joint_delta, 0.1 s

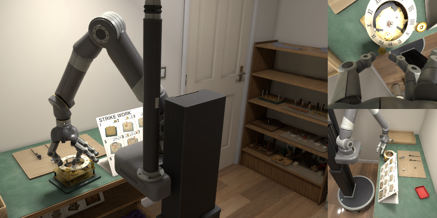R joints -58 25 -27 124 10 39 126, 418 245 149, 1 0 -100, -48 -88 0, 34, tips 0 -30 176, 30 125 157, 0 27 178, -30 124 157. Torso joints 850. Base. Camera -746 699 842, 71 -61 -35, -65 -76 3

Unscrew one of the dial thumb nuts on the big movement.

R510515511503519480493500t500501500i500500500m500501500r500500500 B500500500
